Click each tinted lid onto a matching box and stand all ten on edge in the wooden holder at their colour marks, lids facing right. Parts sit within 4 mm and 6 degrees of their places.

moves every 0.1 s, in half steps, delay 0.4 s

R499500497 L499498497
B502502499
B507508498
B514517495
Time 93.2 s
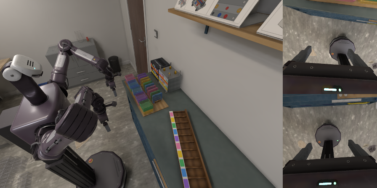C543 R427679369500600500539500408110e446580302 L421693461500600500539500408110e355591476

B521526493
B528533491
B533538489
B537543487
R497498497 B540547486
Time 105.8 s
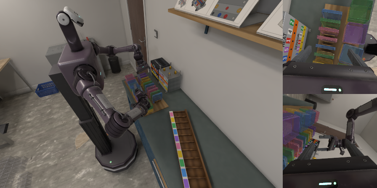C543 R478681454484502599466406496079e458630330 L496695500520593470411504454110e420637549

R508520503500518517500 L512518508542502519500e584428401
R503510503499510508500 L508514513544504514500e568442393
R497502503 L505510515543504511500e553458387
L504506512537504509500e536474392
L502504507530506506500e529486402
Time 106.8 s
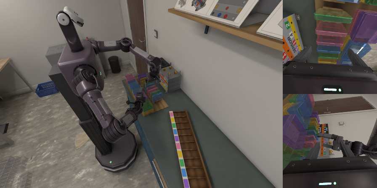C543 R484689456517500599500400500060e454639331 L505706495484593532408499460110e458608503

hold
L496498501
hold
hold
R497498503 L495498502
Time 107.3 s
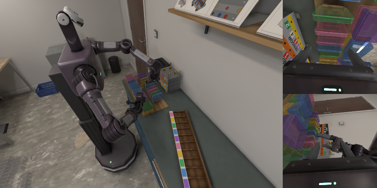C543 R484689456517500599500400500060e454639332 L505706495484591538408500462110e459608499

hold
L495498502
hold
hold
L495516502497500497500
L495536502495500496500e501516498
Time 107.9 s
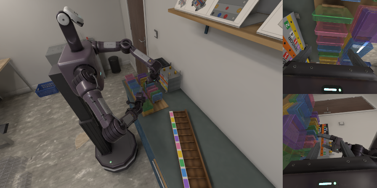C543 R484689457517500599500400500060e454639332 L505706495484591538408500462110e459608500

L495556502494498498500
L497566501
R497500501 L497560501498500499500
L497542501499500497479
L496520501
L495504502
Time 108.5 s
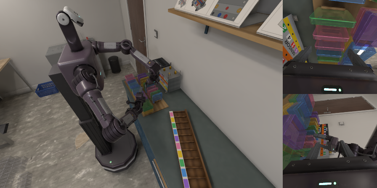C543 R484689457517500599500400500060e454639332 L504716495485593535408500461110e458615498

hold
hold
hold
L496496501
L496478501
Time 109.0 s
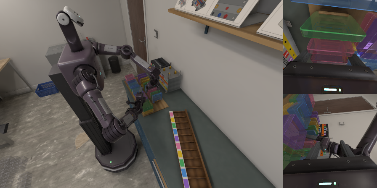C543 R484689457517500599500400500060e454639332 L505724495486593534408501461098e457619497

L495454502
L497422503
L496400505498500499500e504424531
L493390513491500497500e494408557
L490392522479500493500e474414597
L478424539469502487500
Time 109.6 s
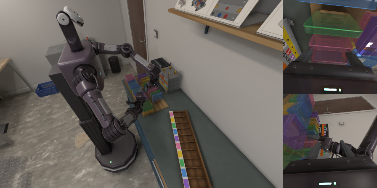C543 R484689456517500599500400500060e454639332 L505717495486593534408501461098e458612501

L467458556462502482500
L461482562456502480500
L456494563452502479500
L453500562451502476500
L450500563449500476500
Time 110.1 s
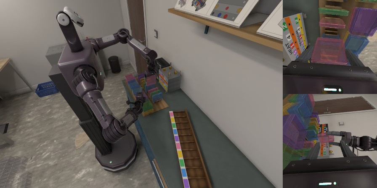C543 R484689456517500599500400500060e454639332 L502692501495598517407502462098e447592532

L443500565449500476500
L436500566449502476500
L429500568449502476500
L423498568453502477500
L414498567457500478500
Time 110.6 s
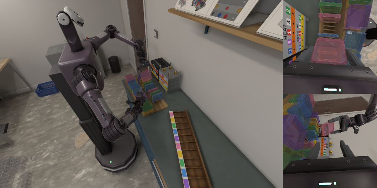C543 R484689457517500599500400500060e454639331 L490691518516595472408504462098e408599564

L406498566461500480500
L401504564466502483500
L399518562471502487500
L410536555476502489500
L431560539482500491500
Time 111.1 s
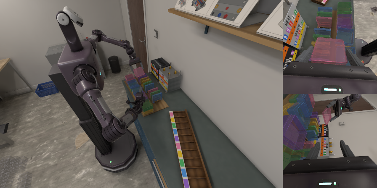C543 R484689457517501599500400501060e454639332 L469691537534567434408508460098e375605567

L455572520489500494500
L477564505
L492544497500500500500
hold
L499502497
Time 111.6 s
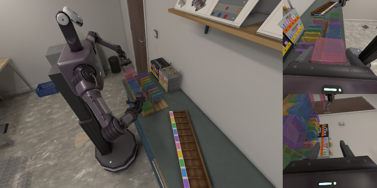C543 R484689457517501599500400501060e454639332 L446701552540546420409508459098e374609567

hold
hold
hold
hold
L501498496
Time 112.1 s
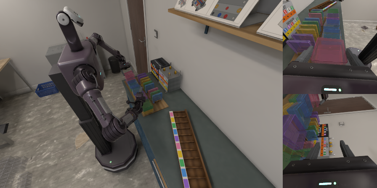C543 R484689457517500599500400501060e454639332 L444709553540545420409508460098e377612567

L504498495
hold
hold
hold
L497508497
L497520497
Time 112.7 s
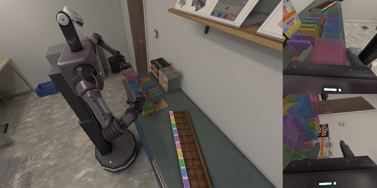C543 R484689457517501599500400501060e454639332 L445709552540545420409509460098e377612567

L499522497
L499518497
L501508503
L501502509498498499500
L502502507493500502500
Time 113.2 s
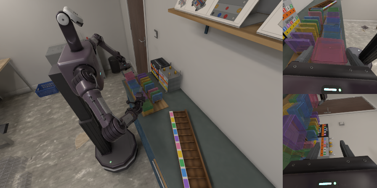C543 R484689457517501599500400501060e454639332 L445713552540545420409508460098e379614567

L501506503488500504500
L502510501485500505500
L498512499487500506500
L496506494492500504500
R497498497 L495502490
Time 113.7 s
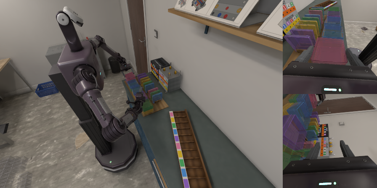C543 R484689457517501599500400501060e454639332 L446715554539541418409505459098e382619566

L497508490502500501500
L498516495504500501500
L498524499506500502500
L498530499508500503500
L498530499
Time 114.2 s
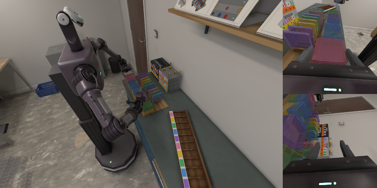C543 R484689457517500599500400500060e454639332 L445718553538537415409500459098e384624565

L498532499508500503500
hold
L496524499
L497502497500498500500
L497480497496498501500
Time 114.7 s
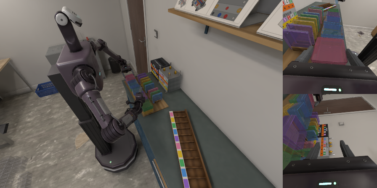C543 R483689456517500599500400500060e454639332 L445720553538539416409500459098e386626564

L499460497
L496442499
L496418494
L500398487
L517394466499498497500
